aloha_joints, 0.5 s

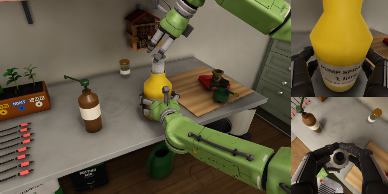R joints -26 -1 63 56 147 103 -122, 603 58 249, 48 22 -85, 44 -90 1, 0, tips 19 -7 143, 18 5 142, -18 28 146, -18 -29 146. L joints -3 -10 15 69 105 -34 -6, 592 53 73, 83 -52 -20, -53 -85 0, 91, tips 19 55 147, 18 -52 147, -18 -52 147, -18 54 147. Torso joints 673. Base. Camera 185 495 479, 60 -57 -56, -69 -73 0
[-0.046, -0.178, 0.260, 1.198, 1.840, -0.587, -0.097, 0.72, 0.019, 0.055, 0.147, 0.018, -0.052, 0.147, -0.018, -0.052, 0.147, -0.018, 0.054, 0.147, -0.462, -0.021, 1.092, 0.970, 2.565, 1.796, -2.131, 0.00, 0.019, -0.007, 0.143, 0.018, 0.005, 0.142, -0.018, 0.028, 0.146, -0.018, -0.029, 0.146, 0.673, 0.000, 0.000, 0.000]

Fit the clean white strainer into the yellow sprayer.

[-0.044, -0.176, 0.259, 1.197, 1.844, -0.589, -0.098, 0.61, 0.019, 0.022, 0.144, 0.017, 0.002, 0.133, -0.019, 0.003, 0.133, -0.019, -0.006, 0.132, -0.463, -0.033, 1.032, 0.977, 2.603, 1.710, -2.091, 0.03, 0.019, -0.009, 0.144, 0.018, 0.008, 0.143, -0.018, 0.020, 0.144, -0.018, -0.021, 0.144, 0.673, 0.000, 0.000, 0.000]
